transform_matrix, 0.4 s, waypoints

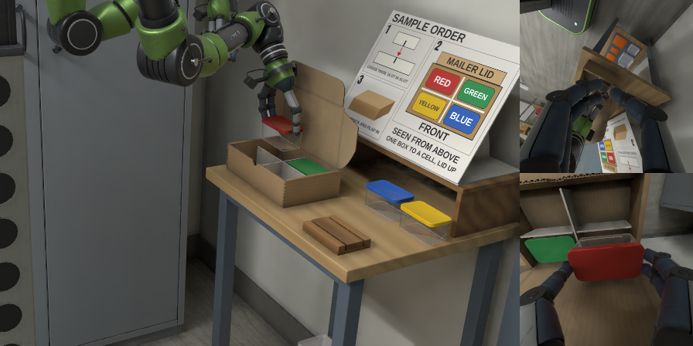R 551 -45 130, 17 1 -99, -1 100 1, 97, tips 0 -57 146, 12 57 147, -12 57 147. L 520 165 237, -3 -42 -91, 92 35 -19, 10, tips 0 14 145, 12 -13 146, -12 -13 146. Base. Camera -434 -1483 706, 50 78 -38, 85 -52 7
right matrix: -0.985 -0.014 0.172 0.551 -0.012 1.000 0.011 -0.045 -0.172 0.009 -0.985 0.130; gripper: 0.097; thumb: 0.000 -0.057 0.146; index: 0.012 0.057 0.147; middle: -0.012 0.057 0.147
left matrix: -0.398 0.917 -0.030 0.520 0.837 0.350 -0.420 0.165 -0.375 -0.192 -0.907 0.237; gripper: 0.010; thumb: 0.000 0.014 0.145; index: 0.012 -0.013 0.146; middle: -0.012 -0.013 0.146
base: 0.000 0.000 0.000

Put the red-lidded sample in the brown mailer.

right matrix: -0.985 -0.007 0.174 0.557 0.013 0.993 0.118 -0.047 -0.174 0.118 -0.978 0.094; gripper: 0.082; thumb: 0.000 -0.045 0.146; index: 0.012 0.046 0.148; middle: -0.012 0.046 0.148
left matrix: -0.398 0.917 -0.030 0.520 0.838 0.350 -0.419 0.165 -0.374 -0.192 -0.907 0.237; middle: -0.012 -0.013 0.147
